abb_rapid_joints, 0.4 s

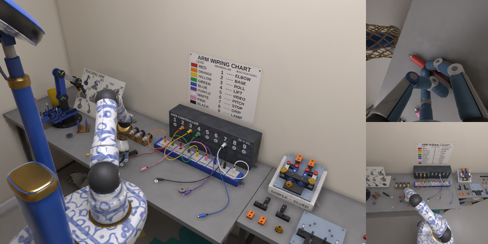R joints -46 59 -8 85 23 57 21, 365 338 811, -37 -3 -93, 93 5 -37, 14, tips 0 29 103, 9 0 143, -8 0 143. Torso joints 576. Base. Camera -372 -681 1841, 67 52 -53, 62 -79 1
MoveAbsJ [-46.4,58.5,-8.0,85.1,23.3,57.2,21.5], vmax, fine, tool0;
g_MoveTo 14.2;
Set_thumb [0.0,28.5,102.5];
Set_index [9.0,0.4,142.8];
Set_middle [-7.7,0.2,142.9];
Set_torso [575.6];
Set_base [0.0,0.0,0.0];

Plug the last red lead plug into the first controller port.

MoveAbsJ [-46.7,56.5,-8.2,85.9,22.9,58.5,22.0], vmax, fine, tool0;
g_MoveTo 0.0;
Set_thumb [0.0,28.6,102.4];
Set_index [-3.2,1.3,137.8];
Set_middle [4.2,1.2,137.9];
